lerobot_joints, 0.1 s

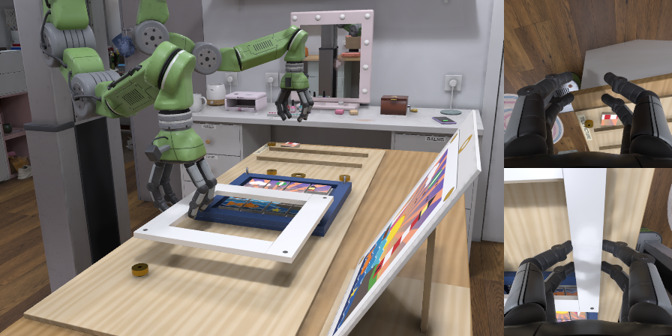R joints 27 -13 54 69 128 138 -79, 444 -378 70, 3 -1 -100, -100 1 -3, 34, tips 18 -26 146, 18 25 146, -18 25 146, -18 -26 146. L joints 40 -15 70 50 131 133 -102, 405 466 80, 0 0 -100, 97 -23 0, 44, tips 18 30 147, 18 -30 146, -18 -30 146, -18 30 147. Torso joints 792. Base. Camera 883 -1130 400, -36 89 -29, 93 36 -3
{"right_j1.pos": 27.0, "right_j2.pos": -13.3, "right_j3.pos": 54.2, "right_j4.pos": 68.9, "right_j5.pos": 127.9, "right_j6.pos": 138.3, "right_j7.pos": -79.2, "right_grip.pos": 27, "right_thumb_x.pos": 18.5, "right_thumb_y.pos": -25.9, "right_thumb_z.pos": 146.1, "right_index_x.pos": 18.4, "right_index_y.pos": 24.6, "right_index_z.pos": 145.8, "right_middle_x.pos": -18.4, "right_middle_y.pos": 24.7, "right_middle_z.pos": 145.9, "right_ring_x.pos": -18.4, "right_ring_y.pos": -25.9, "right_ring_z.pos": 146.1, "left_j1.pos": 39.7, "left_j2.pos": -14.6, "left_j3.pos": 69.6, "left_j4.pos": 49.8, "left_j5.pos": 131.4, "left_j6.pos": 132.7, "left_j7.pos": -101.8, "left_grip.pos": 35, "left_thumb_x.pos": 18.4, "left_thumb_y.pos": 30.1, "left_thumb_z.pos": 146.5, "left_index_x.pos": 18.4, "left_index_y.pos": -29.6, "left_index_z.pos": 146.4, "left_middle_x.pos": -18.4, "left_middle_y.pos": -29.7, "left_middle_z.pos": 146.5, "left_ring_x.pos": -18.4, "left_ring_y.pos": 29.8, "left_ring_z.pos": 146.6, "t1.pos": 792.5, "forward.pos": 0.0, "left.pos": 0.0, "turn_left.pos": 0.0}

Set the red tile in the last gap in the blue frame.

{"right_j1.pos": 27.8, "right_j2.pos": -12.6, "right_j3.pos": 53.5, "right_j4.pos": 68.7, "right_j5.pos": 129.0, "right_j6.pos": 137.5, "right_j7.pos": -79.2, "right_grip.pos": 16, "right_thumb_x.pos": 18.4, "right_thumb_y.pos": -2.1, "right_thumb_z.pos": 136.4, "right_index_x.pos": 18.4, "right_index_y.pos": -7.4, "right_index_z.pos": 132.7, "right_middle_x.pos": -18.4, "right_middle_y.pos": -7.4, "right_middle_z.pos": 132.8, "right_ring_x.pos": -18.4, "right_ring_y.pos": 6.9, "right_ring_z.pos": 131.5, "left_j1.pos": 38.9, "left_j2.pos": -15.3, "left_j3.pos": 70.2, "left_j4.pos": 50.3, "left_j5.pos": 130.8, "left_j6.pos": 133.0, "left_j7.pos": -101.3, "left_grip.pos": 35, "left_thumb_x.pos": 18.4, "left_thumb_y.pos": 30.2, "left_thumb_z.pos": 146.5, "left_index_x.pos": 18.4, "left_index_y.pos": -29.6, "left_index_z.pos": 146.4, "left_middle_x.pos": -18.4, "left_middle_y.pos": -29.6, "left_middle_z.pos": 146.4, "left_ring_x.pos": -18.4, "left_ring_y.pos": 30.0, "left_ring_z.pos": 146.6, "t1.pos": 792.6, "forward.pos": 4.4, "left.pos": -20.7, "turn_left.pos": 0.0}
